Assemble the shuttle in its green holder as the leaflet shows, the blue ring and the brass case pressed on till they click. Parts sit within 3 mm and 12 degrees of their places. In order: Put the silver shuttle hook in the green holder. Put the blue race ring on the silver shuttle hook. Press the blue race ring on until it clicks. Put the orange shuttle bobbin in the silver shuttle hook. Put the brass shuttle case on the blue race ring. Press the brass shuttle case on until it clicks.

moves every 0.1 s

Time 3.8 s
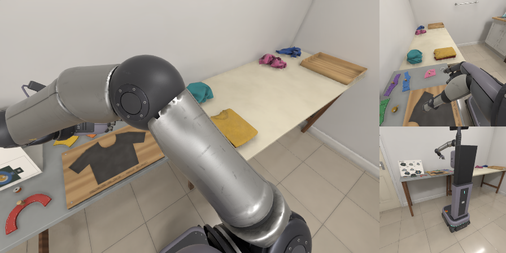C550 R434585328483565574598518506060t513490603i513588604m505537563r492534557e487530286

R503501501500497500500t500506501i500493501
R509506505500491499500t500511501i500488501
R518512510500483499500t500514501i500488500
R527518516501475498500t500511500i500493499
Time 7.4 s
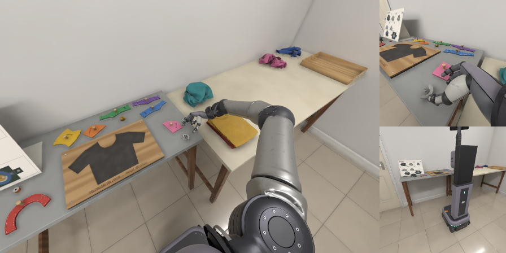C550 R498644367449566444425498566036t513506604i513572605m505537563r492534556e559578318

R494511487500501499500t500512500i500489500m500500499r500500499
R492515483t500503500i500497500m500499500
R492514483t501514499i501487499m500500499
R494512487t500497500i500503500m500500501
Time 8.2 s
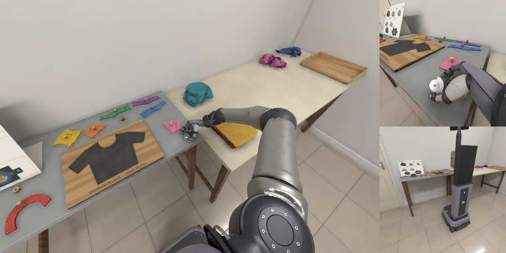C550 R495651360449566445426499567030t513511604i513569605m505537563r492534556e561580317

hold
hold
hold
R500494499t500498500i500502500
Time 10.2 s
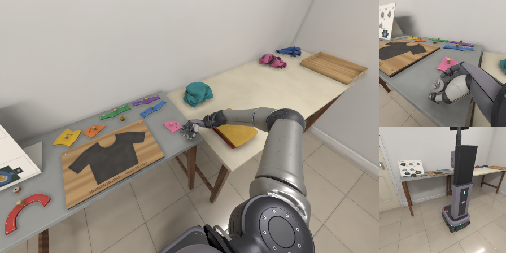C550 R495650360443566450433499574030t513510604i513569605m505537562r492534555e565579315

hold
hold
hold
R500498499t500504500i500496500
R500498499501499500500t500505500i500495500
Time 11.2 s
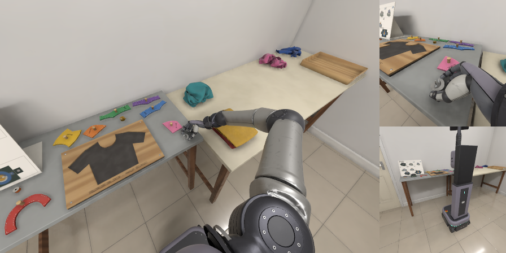C550 R495651360443566451433498575023t513514605i512563605m505537562r492534555e565579315

R500498499500501500500t500505499i500496499m500500498r500500498
R500495499500503499500m500500497r500500498
R500491499501506499500r500500498
R500488498502512498500i501496500m500500498
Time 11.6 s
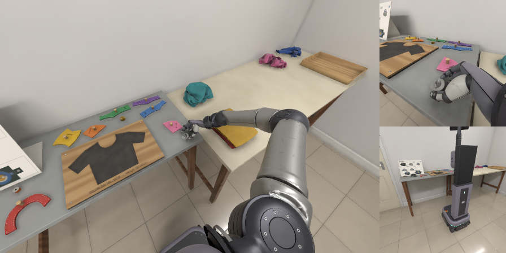C550 R495649360441567454437498578022t512515604i512563605m505537559r492534553e567578314

R500485497502518497500
R501484496502524496500
R501484496502528495500
R499484496502529495500
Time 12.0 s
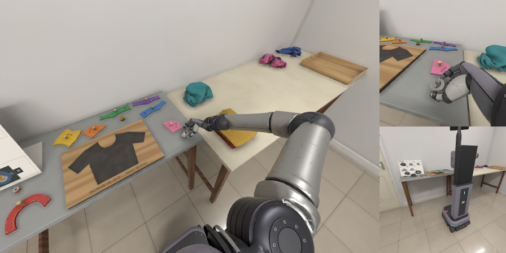C550 R495644360434571475463499593022t512515604i513563605m505537558r492534552e576574307

R497484496502529495500
R498485497502529495500e494468501
R499485498501532494500e485462506
R500485498501536493500e476462511
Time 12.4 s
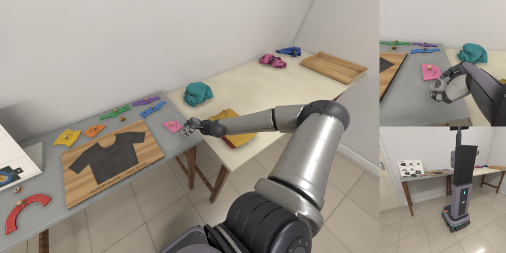C550 R494639360434575501500499600022t512515604i513563605m505537558r492534552e575564306

R500485497499539492500
R499486496498540491500
R498487496497540491500
R497488496496540492500
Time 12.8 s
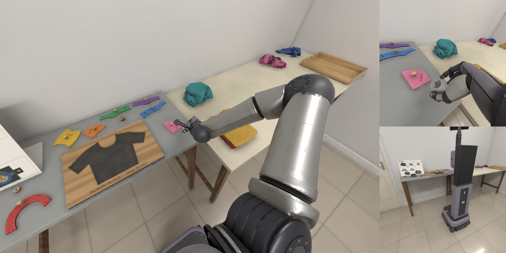C550 R495634360450582529548499588022t512515604i513563605m505537558r492534552e562551312

R496490497495538493500
R495491497495535494500
R495495497495529495500
R496498497496522496500
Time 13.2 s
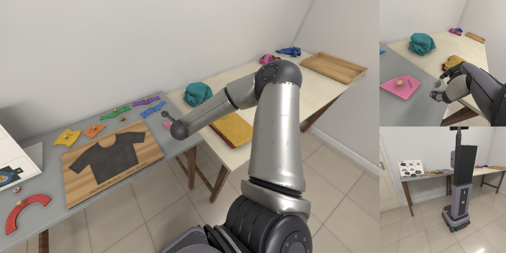C550 R495632360471586541579498561022t512515604i513563605m505537558r492534552e545546316

R497500498497514498500
hold
R499499499
hold
hold
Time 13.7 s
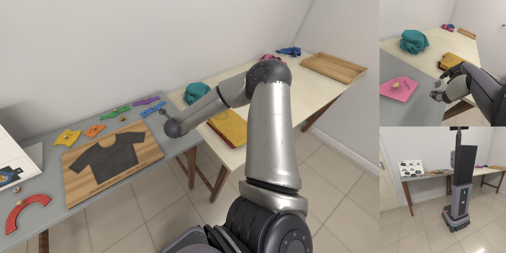C550 R495632360475587542585499553022t512515604i513563605m505537558r492534552e540546317

hold
B500502500
Rt502504500r500500499 B500506500
B501511500
B502516500
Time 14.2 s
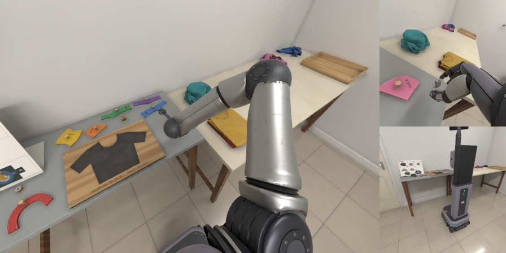C550 R494632360475587541584499554022t513515604i513563605m505537558r492534552e539546317

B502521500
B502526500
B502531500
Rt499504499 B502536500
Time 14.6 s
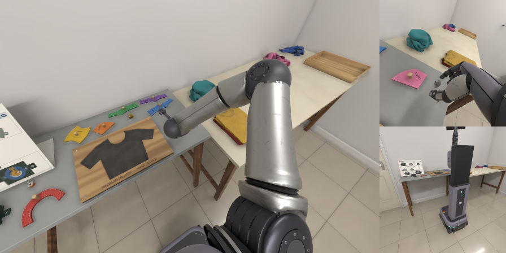C550 R494632360475588541584499554022t514515605i513563605m505537558r492534551e539546317

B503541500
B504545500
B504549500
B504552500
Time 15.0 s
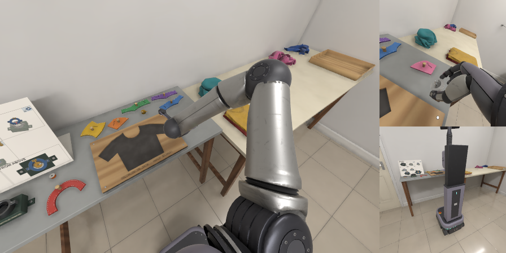C550 R494632360475588541584499554022t513515604i513563605m505537558r492534551e540546317

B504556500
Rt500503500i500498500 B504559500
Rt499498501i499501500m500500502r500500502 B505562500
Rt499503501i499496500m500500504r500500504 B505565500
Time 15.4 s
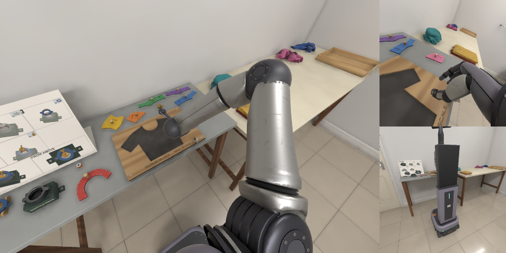C550 R494632360475587542584499554016t513519604i513559605m505537558r492534552e540546317

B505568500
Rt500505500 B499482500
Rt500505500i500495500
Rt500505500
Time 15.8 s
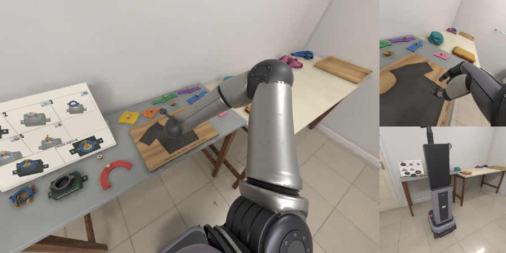C549 R502630363478587543584494554010t512523605i513555605m505536562r492534555e558547323

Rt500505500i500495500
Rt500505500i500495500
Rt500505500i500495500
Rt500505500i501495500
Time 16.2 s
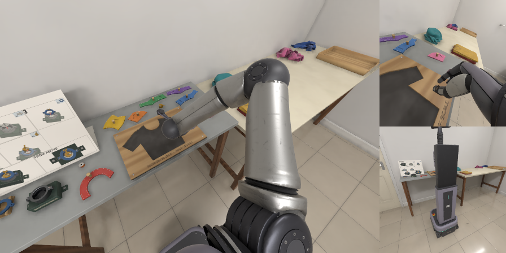C550 R493631359475587542584498554002t512529605i513549606m505537562r492534555e540546318

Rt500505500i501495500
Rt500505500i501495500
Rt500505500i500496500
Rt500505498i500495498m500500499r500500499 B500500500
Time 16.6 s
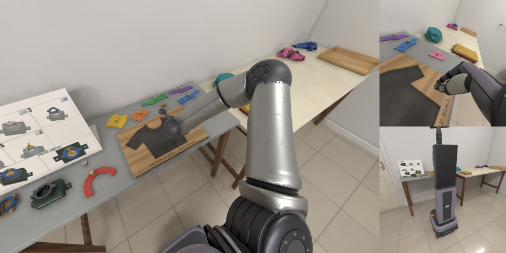C550 R494632360475588541584499554000t513534605i514544606m505537562r492534555e539546316

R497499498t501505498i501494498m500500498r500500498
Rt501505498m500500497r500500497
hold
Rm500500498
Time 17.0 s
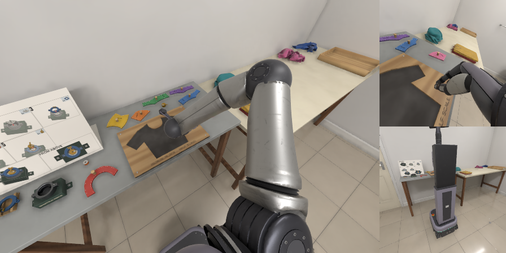C550 R495632360475587541584499554000t513534604i514543605m505537559r492534553e540546317

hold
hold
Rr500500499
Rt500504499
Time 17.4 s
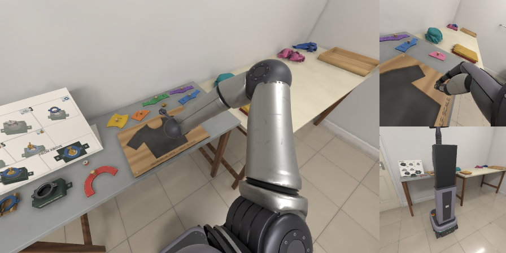C550 R495632360475587541584499554000t513534604i514543605m505537558r492534552e540546317

Ri500496499
B500499498
Ri501496499 B500497492
R500499499 B501493484
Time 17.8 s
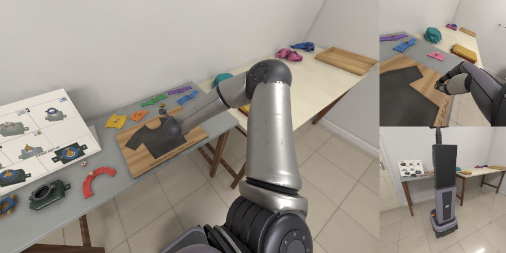C550 R495632360475588542584498554000t512534605i514543606m505537558r492534551e540546317

B501489475
B501485466
B501481458
B501478450
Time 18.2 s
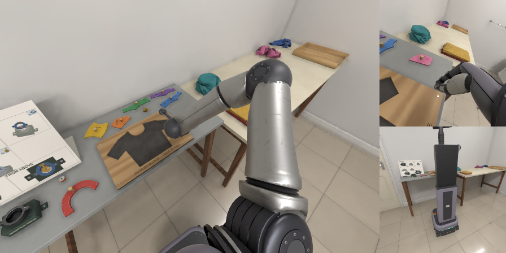C550 R495632360475588542584499554000t512534605i515543606m505537558r492534551e538546317

R500499499 B501475443
B501472437
B501470432
Rt500504498i500497499 B501468428
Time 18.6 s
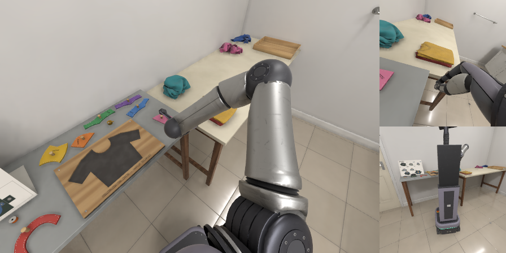C550 R495632360475588541584499554000t512534605i515543606m505537558r492534551e536546316

B501467424
B500465421
Rt501504499 B500464419
Rt501504499 B501464419
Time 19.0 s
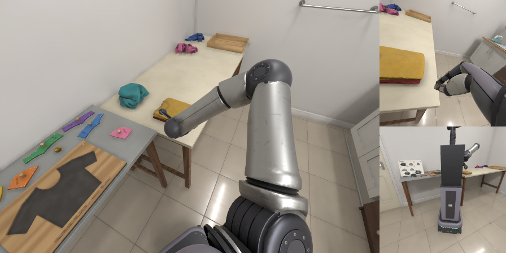C550 R495632360475588541584499554000t512534604i514542605m505537558r492534551e536546316

B501465419
B501465420
Rt500504498 B501466423
B500467426
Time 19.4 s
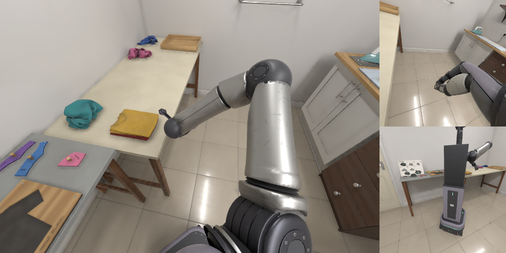C550 R495632360475588541584499554000t512533604i514542605m505537558r492534551e536546316

B500469430
Ri501498499 B501472435
B501474440
Rt500504499 B501477447
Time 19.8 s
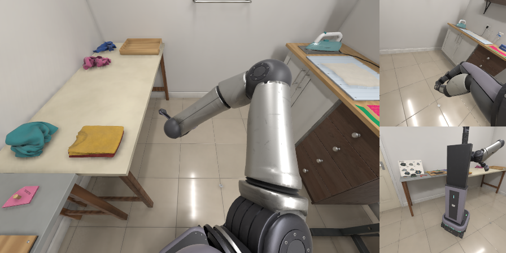C550 R495632360475588541584499554000t512533604i515541605m505537558r492534551e537546316

B501480454
Rt501504499i500500499 B501483462
Ri500501500r500500501 B501487470
B501491479
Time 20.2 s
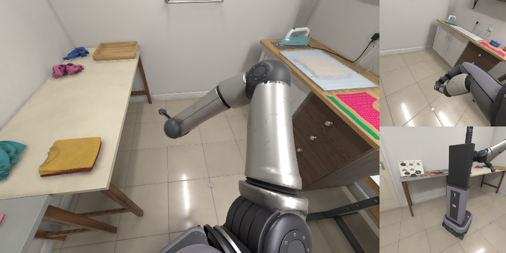C550 R494632360475587541584499554000t512532604i515541605m505537558r492534552e538546317

Rt500504499m500500501 B501495487
hold
hold
Rt500503499i500501500 B500500500
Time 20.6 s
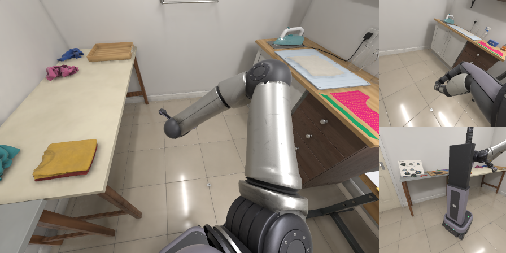C550 R495632360475587541584499554000t512532604i515541605m505537559r492534552e540546317

Rr500500501
hold
R500501499
R499504499e500505500
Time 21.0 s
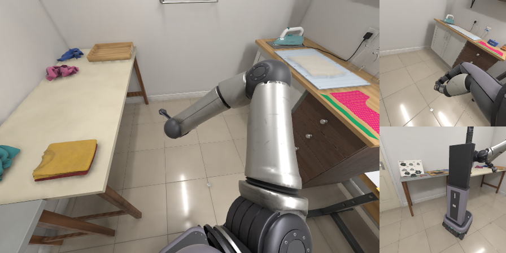C550 R495632360475587541584499554000t512532604i515541605m505537559r492534553e540546317

R499509499e500510500
R499513499e501514500
R500516499e501517500
R500519499e501520500
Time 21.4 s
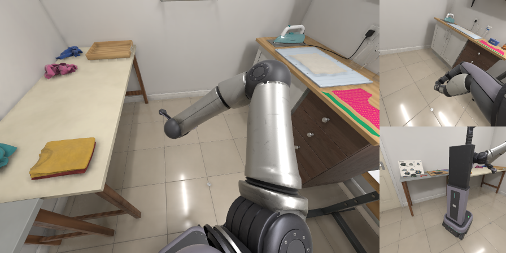C550 R495633360475587541584499554000t512532604i515541605m505537559r492534553e540545317

R500523499e500523500
R499527499e499526501
R499529499e498527501
R499527499e499527501
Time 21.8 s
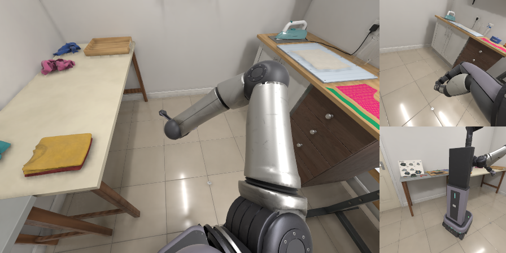C550 R495634360475588541584499554000t512532604i515541605m505537559r492534553e540546317

R500524499e500525500
R500524499e500524500
R500524499e500524500
R499523499e501524500
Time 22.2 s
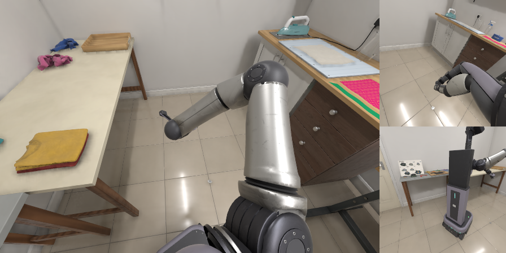C550 R495634360475588541584499554000t512532604i515541605m505537559r492534553e539546317

R499522500e501524500
R500522499e501523500
R500522499e500523500
R500522499e500523500
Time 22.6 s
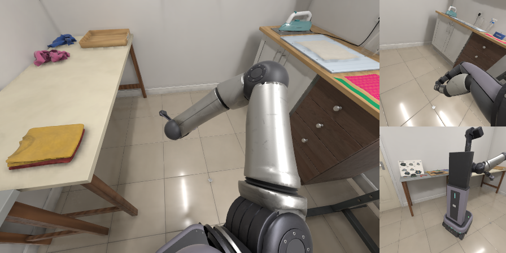C550 R495634360475587541584499554000t512532604i515541605m505537559r492534553e539546317

R499522499e500523500
R499522499e500523500
R499522499e500523500
R500522500e500523500
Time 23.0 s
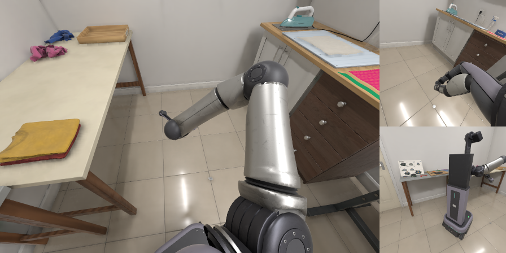C550 R495634360475587541584499554000t512532604i515541605m505537559r492534553e539546317

R500522500e500523500
R500523499e500523500
R500523499e500523500
R500521499e501523499
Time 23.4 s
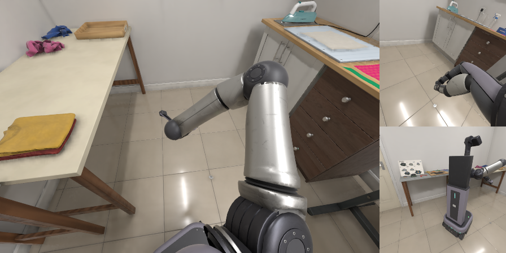C550 R495634360475588541584499554000t512532604i515541605m505537559r492534553e539546317

R499523499e501524499
R499525499e501526500
R499525499e500526500
R500525500e500526500
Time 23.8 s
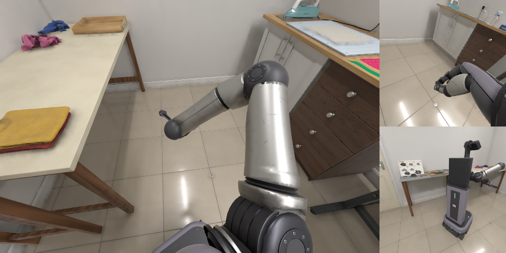C550 R495634360475588541584499554000t512532604i515541605m505537559r492534553e539546317

R500524500e501525500
R500523499e501524500
R500523499e500524500
R500523499e500524500
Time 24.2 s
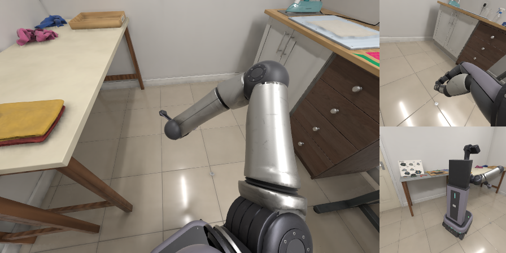C550 R495634360475587541584499554000t512532604i515541605m505537559r492534553e539546317

R499524499e500524500
R499524499e500525500
R499524499e500525500
R500523500e501524500
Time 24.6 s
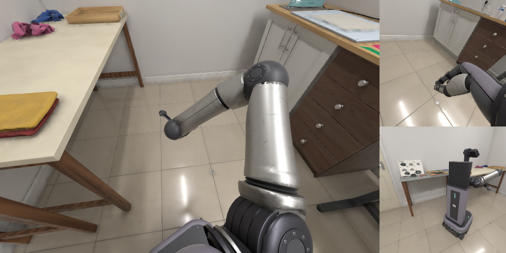C550 R495634360475588541584499554000t512532604i515541605m505537559r492534553e539546317

R500522500e501523500
R500523500e500523500
R500523499e500524500
R500523499e501524500
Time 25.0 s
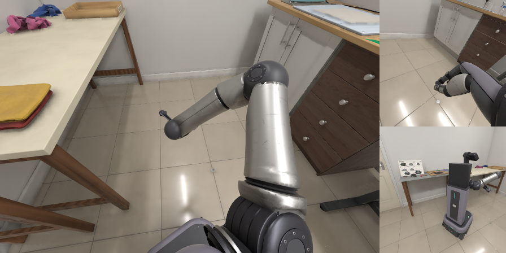C550 R495634360475588541584499554000t512532604i515541605m505537559r492534553e539546317

R500522499e501524500
R499522499e500523500
R499522499e500523500
R499521500e501522499
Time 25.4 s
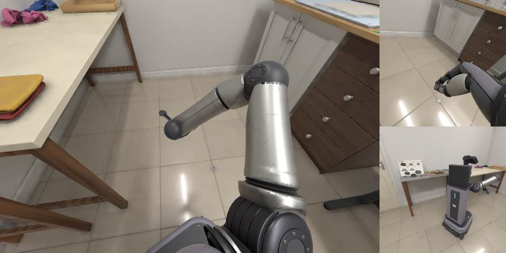C550 R495634360475587541584499554000t512532604i515541605m505537559r492534553e539546317

R500518500e503522498
R500515500e503518498
R500511499e502513499
R500507499e500508500
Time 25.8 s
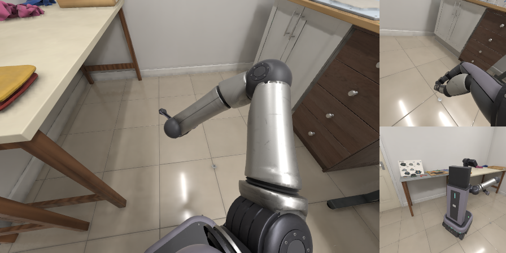C550 R495632360475588541584499554000t512532604i515541605m505537559r492534553e540546317

hold
hold
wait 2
R499502500
R499505500e500506500
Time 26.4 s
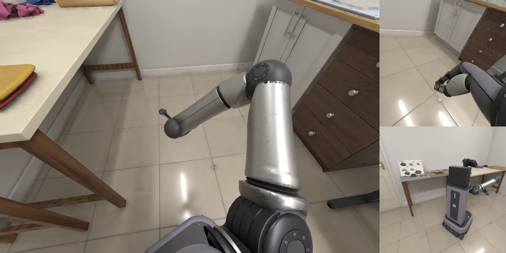C550 R495632360475587542584499554000t512532604i515541605m505537559r492534553e540546317

R499509499e501511500
R500514499e501515499
R500518499e501519500
R500523500e499523500
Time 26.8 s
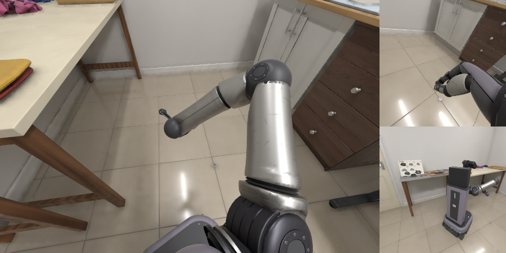C550 R495632360475587541584499554000t512532604i515541605m505537559r492534553e540546317

R500527500e499526501
R500530500e498528501
R500529499e499528501
R500527499e499527501
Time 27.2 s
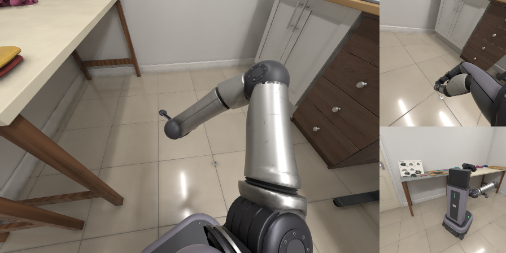C550 R495634360475588541584499554000t512532604i515541605m505537559r492534553e540547317

R500524499i500502500e500525500
R499525500e500525500
R499525500t500503498e500526500
R500524500i500501500e501526500
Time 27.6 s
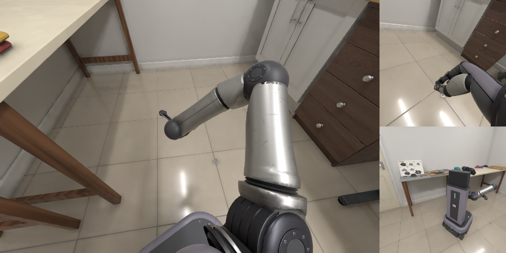C550 R495634360475588541584499554000t512532604i515541605m505537559r492534553e539547317

R500524499t500504498r500500499e501525500
R500523499t500504499m500500499e501524500
R500523499e500524500
R500522500e500523500
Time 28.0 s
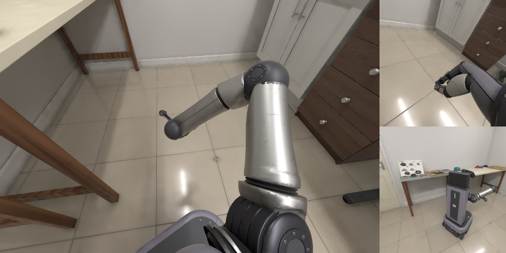C550 R495634360475587541584499554000t512532604i515541605m505537559r492534552e540547317

R500523500r500500499e500523500
R500522500e500523500
R500522499e500523500
R500522499e500523500
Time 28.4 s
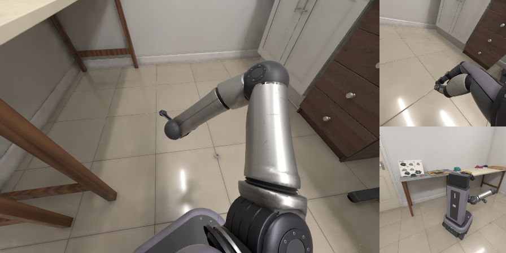C550 R495634360475588541584499554000t512532604i515541605m505537558r492534551e540547317

R499522500e500523500
R499523500e500524500
R499524500e500525500
R500525500i500501500e500525500
